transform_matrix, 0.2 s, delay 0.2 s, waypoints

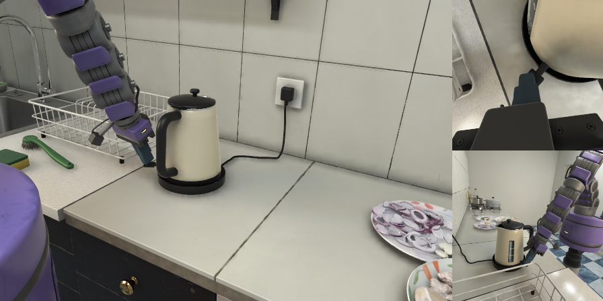R 545 318 57, 41 4 -91, 9 -100 -1, 0. Camera 53 -425 455, 67 63 -39, 69 -72 4
matrix: 0.910 0.088 0.405 0.545 0.078 -0.996 0.042 0.318 0.407 -0.006 -0.913 0.057; gripper: 0.000

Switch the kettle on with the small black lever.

matrix: 0.910 0.097 0.404 0.545 0.085 -0.995 0.045 0.318 0.406 -0.007 -0.914 0.047
